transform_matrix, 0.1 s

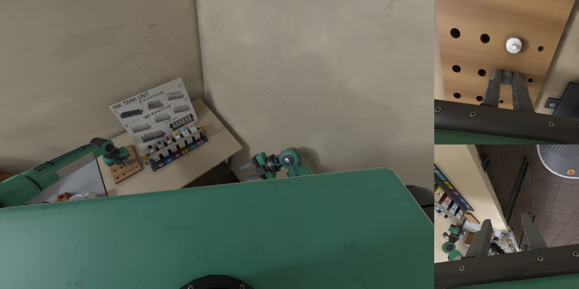R 315 -159 184, 4 67 -74, -82 -40 -41, 44. L 493 489 28, -1 -1 -100, 47 -88 0, 17. Base. Head -6 61. Camera 119 -6 825, 49 -5 -87, -11 -99 0
right matrix: 0.571 -0.820 0.042 0.315 -0.625 -0.401 0.670 -0.159 -0.533 -0.409 -0.741 0.184; gripper: 0.044
left matrix: 0.881 0.473 -0.011 0.493 0.473 -0.881 -0.007 0.489 -0.013 0.001 -1.000 0.028; gripper: 0.017
base: 0.000 0.000 0.000
head: -0.106 1.058

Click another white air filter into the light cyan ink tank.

left matrix: 0.881 0.473 -0.010 0.494 0.473 -0.881 -0.007 0.488 -0.012 0.002 -1.000 0.042; gripper: 0.000
head: -0.104 1.058
